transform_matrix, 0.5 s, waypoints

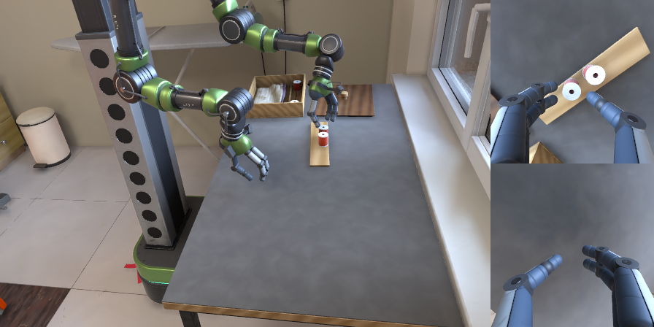R 377 -302 62, 40 0 -92, 88 -26 39, 30, tips 0 -24 145, 12 23 147, -12 23 147. L 563 6 77, 10 -9 -99, -65 -76 0, 43, tips 0 30 145, 12 -30 147, -12 -29 147. Base. Camera 595 -1218 729, -21 81 -55, 98 19 -11
right matrix: 0.241 0.883 0.403 0.377 0.965 -0.264 0.002 -0.302 0.108 0.388 -0.915 0.062; gripper: 0.030; thumb: 0.000 -0.024 0.145; index: 0.012 0.023 0.147; middle: -0.012 0.023 0.147
left matrix: 0.756 -0.647 0.100 0.563 -0.641 -0.762 -0.088 0.006 0.133 0.002 -0.991 0.077; gripper: 0.043; thumb: 0.000 0.030 0.145; index: 0.012 -0.030 0.147; middle: -0.012 -0.029 0.147
base: 0.000 0.000 0.000

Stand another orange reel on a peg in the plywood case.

right matrix: 0.241 0.883 0.402 0.377 0.965 -0.263 0.001 -0.302 0.107 0.388 -0.915 0.062; middle: -0.012 0.024 0.147
left matrix: 0.755 -0.647 0.107 0.562 -0.641 -0.762 -0.089 0.009 0.139 -0.001 -0.990 0.046; thumb: 0.000 0.030 0.146; index: 0.012 -0.031 0.147
